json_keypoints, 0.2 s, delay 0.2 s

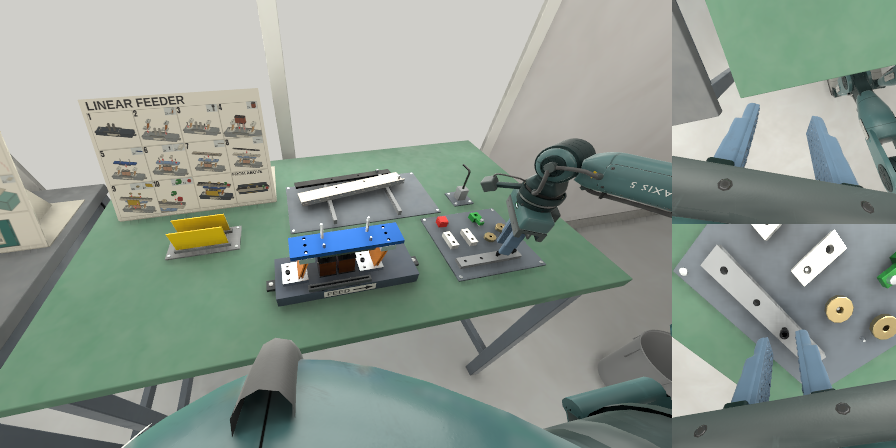R 400 -454 55, -1 0 -100, 87 -49 -1, 23. L 329 413 233, 1 0 -100, -43 -90 -1, 45. Base. Head -11 45. Camera 109 -16 489, 69 -14 -71, -19 -98 0
{"right": {"points": [400.9, -454.3, 175.2, 381.3, -443.3, 55.4, 418.7, -464.3, 55.1]}, "left": {"points": [327.4, 412.8, 353.0, 314.7, 383.9, 232.7, 343.0, 442.8, 233.3]}, "base": [0.0, 0.0, 0.000], "head": [-0.194, 0.786]}

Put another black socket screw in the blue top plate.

{"right": {"points": [401.2, -454.2, 171.6, 381.8, -443.5, 51.7, 419.2, -464.4, 51.5]}, "left": {"points": [327.7, 412.9, 353.0, 314.9, 383.9, 232.7, 343.2, 442.8, 233.2]}, "base": [0.1, 0.0, 0.000]}
